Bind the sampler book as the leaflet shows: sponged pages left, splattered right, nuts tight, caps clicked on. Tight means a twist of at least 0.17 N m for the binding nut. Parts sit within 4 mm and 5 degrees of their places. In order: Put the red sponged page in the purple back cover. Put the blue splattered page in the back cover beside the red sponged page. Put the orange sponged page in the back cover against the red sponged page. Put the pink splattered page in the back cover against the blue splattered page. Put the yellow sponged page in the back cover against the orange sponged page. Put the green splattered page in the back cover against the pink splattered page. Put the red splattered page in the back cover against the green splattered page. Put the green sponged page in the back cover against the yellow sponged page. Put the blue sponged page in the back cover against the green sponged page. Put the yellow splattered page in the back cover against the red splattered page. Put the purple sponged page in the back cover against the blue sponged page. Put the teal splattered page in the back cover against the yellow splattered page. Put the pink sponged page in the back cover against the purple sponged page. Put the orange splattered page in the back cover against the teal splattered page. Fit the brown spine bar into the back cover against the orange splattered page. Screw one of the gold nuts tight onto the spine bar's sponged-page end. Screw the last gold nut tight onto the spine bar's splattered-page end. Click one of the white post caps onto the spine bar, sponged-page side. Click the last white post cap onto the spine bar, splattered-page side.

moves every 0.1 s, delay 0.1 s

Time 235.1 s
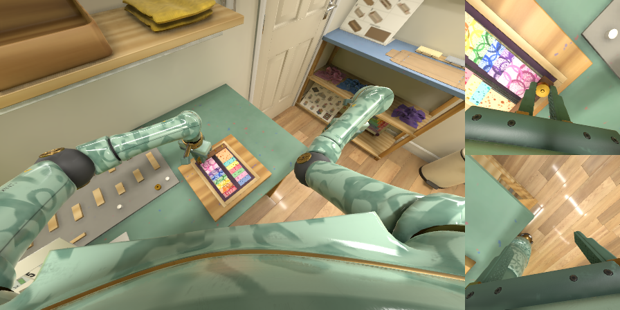C559 R601633344500600500599500512110e551593294 L466645330500600500412500547023e408577286

L500500499500531500500
L500500499500524500500
L500500499500515501500
hold
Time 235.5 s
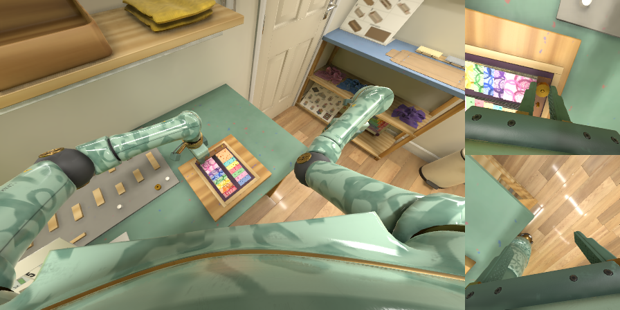C559 R601633344500600500599500512110e551593294 L466645330500600500439500579023e408577286

hold
hold
L500499500500506500500
L500499500500513500500
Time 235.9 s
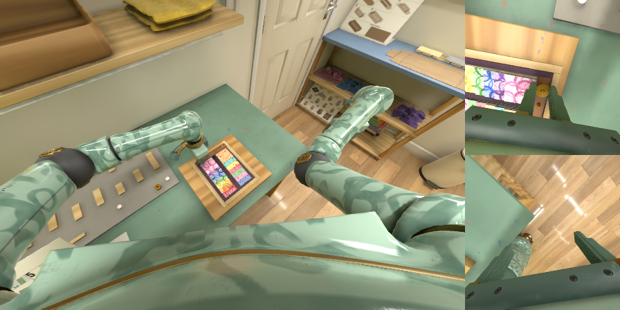C559 R601633344500600500599500512110e551592294 L466645330500600500441500581023e408577287

L500500500500515500500
L500500500500514500500
L500499499500509500500
hold
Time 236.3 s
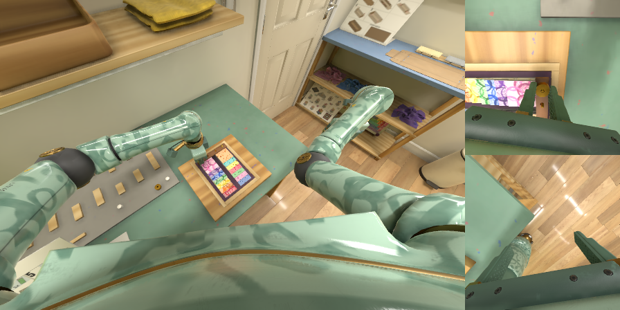C559 R601633344500600500599500512110e551593294 L466645330500600500458500591023e408577287

hold
hold
L500499500500501500510
L500499500500501500508
hold
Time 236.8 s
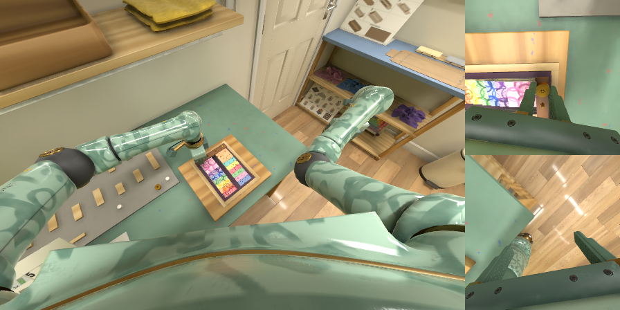C559 R601633344500600500599500512110e551593294 L466645330500600500459500591024e408577287

L500500499
L500497499
L499491499
L498489499500498500500
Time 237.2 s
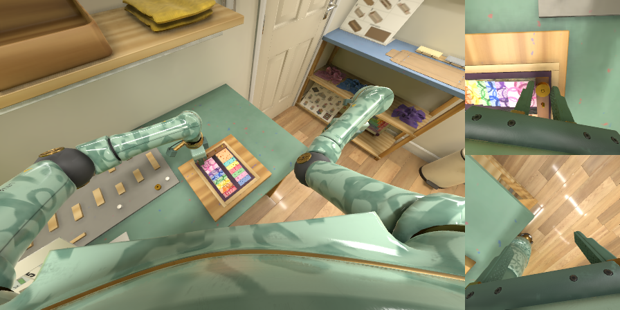C559 R601633344500600500599500512110e551592294 L466644330500600500460500591031e408577287

L498491498500493500500
L495494497500484500500
L490497495500474500500
L487498492500467500500
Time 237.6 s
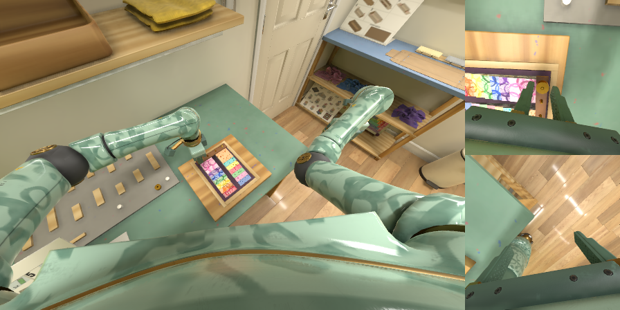C559 R601633344500600500599500512110e551593294 L464641329500600500449500586031e406575287

L486499491500463500500
L486500491500461500500
L486500491500460500500
L487499492500462500500
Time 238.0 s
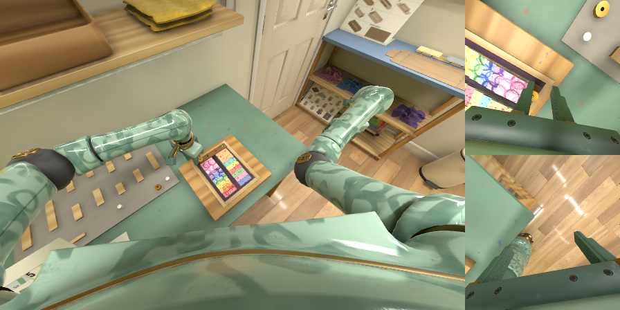C559 R601633344500600500599500512110e551593294 L458640326500600500412500547031e400574284

L488499493500467500500
L488499493500470500500
L488499492500470500500
L486500491500467500500e488501489
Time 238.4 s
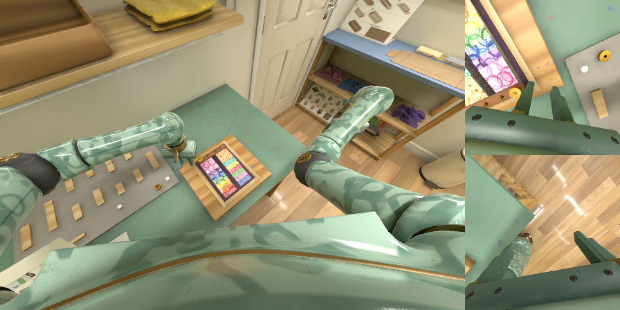C559 R601633344500600500599500512110e551593294 L453640323500600500400500496031e395573280

L484500491500464500500
L484499490500461500500
L484499491500460500500
L485500491500460500500
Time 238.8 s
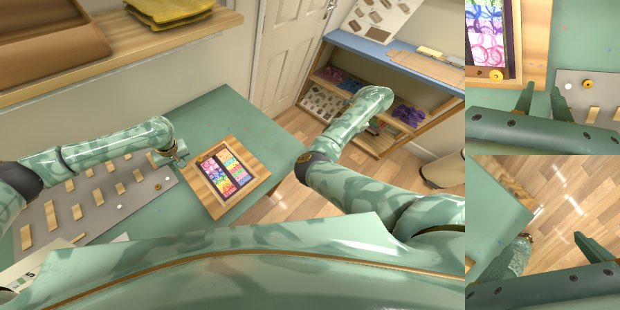C559 R601633344500600500599500512110e551592294 L446640319500600500417500444031e389572275

L485501491500460500500
L485502491500460500500
L486502491500461500500
L486503491500461500500
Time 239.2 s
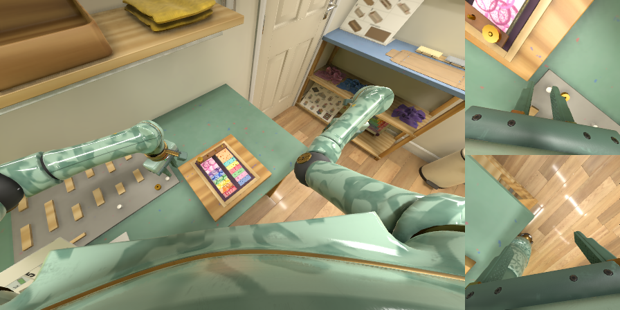C559 R601633344500600500599500512110e551592294 L439640315500600500464500407031e383571270

L486504492500460500500
L486505492500460500500
L486507491500460500500
L486508491500460500500
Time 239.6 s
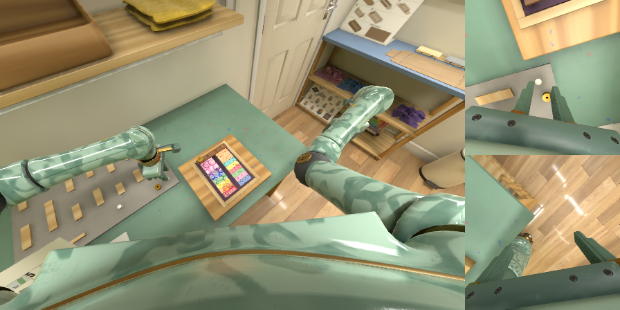C559 R601633344500600500599500512110e551592294 L433642312500600500524500403031e379570265

L487508492500460500500
L487509493500460500500
L488510493500461500500
L488510493500462500500
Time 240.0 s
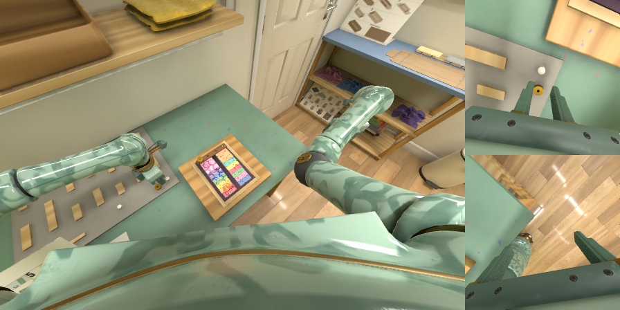C559 R601633344500600500599500512110e551592294 L427646308500600500575500434031e376570260

L489508493500465500500
L491506494501472500500
L494504496501481500500
L497502498500490500500
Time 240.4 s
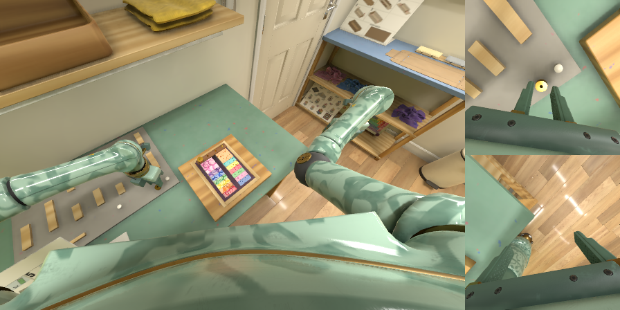C559 R601633344500600500599500512110e551592294 L423650305500600500598500480031e375570256

L499501499500496500500
hold
hold
L501502499500500500500
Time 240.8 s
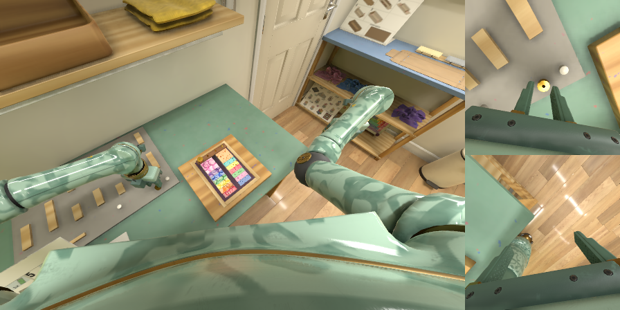C559 R601633344500600500599500512110e551592294 L422651305500600500600500490031e374571255

L502506499500498500500
L502507498
L502507498500499500500
L501507499500499500500
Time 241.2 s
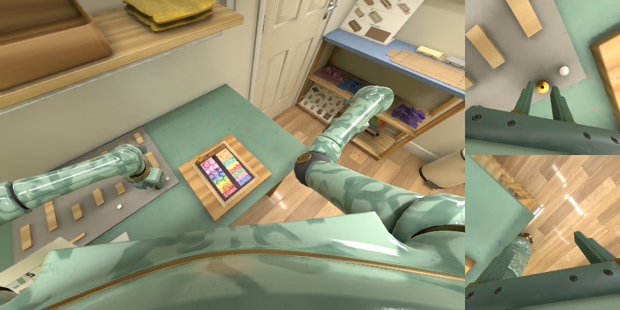C559 R601633344500600500599500512110e551593294 L422653304500600500600500492031e375572255

L500507500
L500506500
L500505500
hold
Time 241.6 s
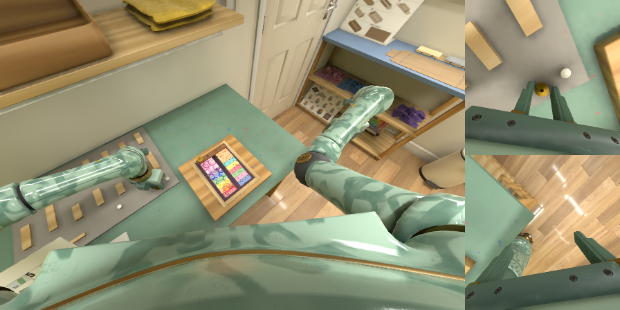C559 R601633344500600500599500512110e551592294 L423656304500600500600500493031e376573256

hold
hold
L500500499500500500470
hold
hold
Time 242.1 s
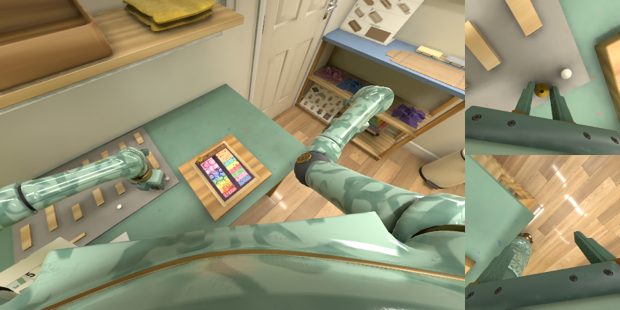C559 R601633344500600500599500512110e551592294 L423657304500600500600500493023e376574256

hold
L500496500
L500491500
L500481500
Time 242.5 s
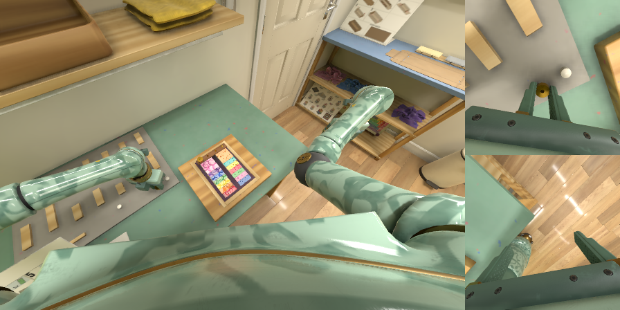C559 R601633344500600500599500512110e551592294 L423656304500600500600500493023e376573256

L501470500
L502466501500499500500
L505471503500498500500
L511480508499496500500
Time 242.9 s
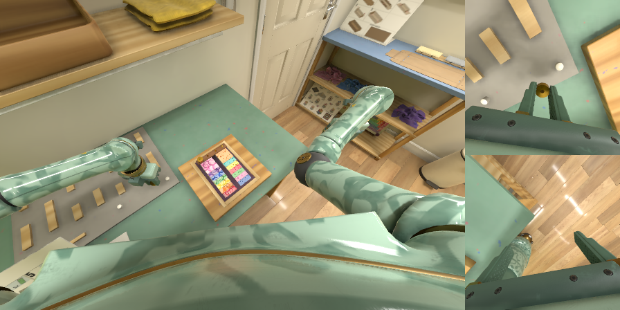C559 R601633344500600500599500512110e551592294 L423643305500600501600500494023e373568255

L519489514499494500500
L528495520500491500500
L535498526501488500500
L540498529501486500500
